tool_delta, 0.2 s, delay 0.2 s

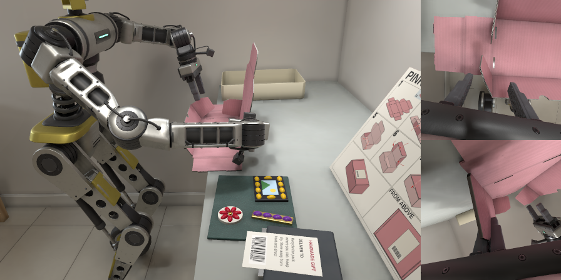R 85 384 874, 1 30 95, -99 -15 6, 3. L -62 349 1110, 24 97 -3, -22 3 -98, 64. Base. Camera 1230, -3 44 90, 100 6 0

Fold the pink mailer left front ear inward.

R500500500500500500497 L502494533505539482490 B500500500
